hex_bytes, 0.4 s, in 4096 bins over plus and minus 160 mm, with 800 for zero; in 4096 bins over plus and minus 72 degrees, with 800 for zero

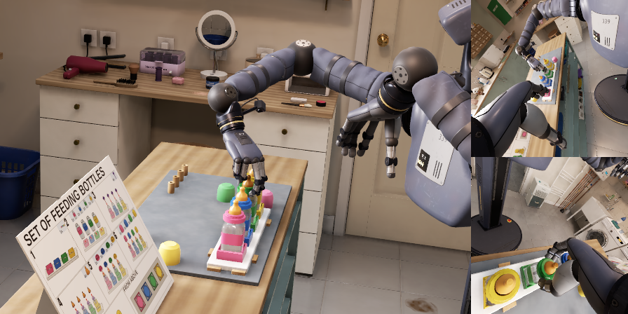R 77 657 1757, 1 100 1, 58 0 -82, 42, tips 16 18 124, 24 75 125, 6 76 125, -10 43 56, -22 42 51. L 286 442 1361, 0 100 0, 36 0 -93, 96, tips 15 12 123, 21 -106 124, 4 -106 125, -13 -107 122, -28 -104 102. Camera 784, 2 32 95, 100 -7 0

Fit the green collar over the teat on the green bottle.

8117F18038067FBC73B678008008008008008008008008008008008008008008007FF7FE800800800801000800800800800800800800800800800800800800800800
